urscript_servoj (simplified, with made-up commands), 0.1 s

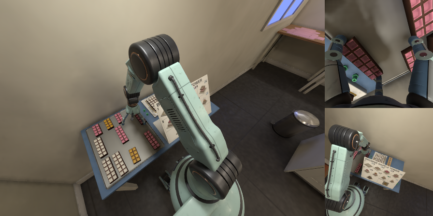R joints -5 36 103 18 33 -40, 477 90 30, 0 18 -98, 86 50 9, 142, tips 0 -85 145, 69 40 147, -73 42 145. Torso joints 279. Base. Camera 32 166 700, 48 -36 -80, -60 -80 0
servoj([-0.0880, 0.6318, 1.8055, 0.3136, 0.5822, -0.7053])
rq_move(0)
set_thumb([0.000, -0.085, 0.145])
set_index([0.069, 0.040, 0.147])
set_middle([-0.073, 0.042, 0.145])
set_torso([0.279])
set_base([0.000, 0.000, 0.0000])

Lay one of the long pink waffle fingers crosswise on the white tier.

servoj([-0.0865, 0.5968, 1.8098, 0.3022, 0.6115, -0.6922])
set_thumb([0.000, -0.083, 0.146])
set_index([0.067, 0.038, 0.148])
set_middle([-0.070, 0.040, 0.147])
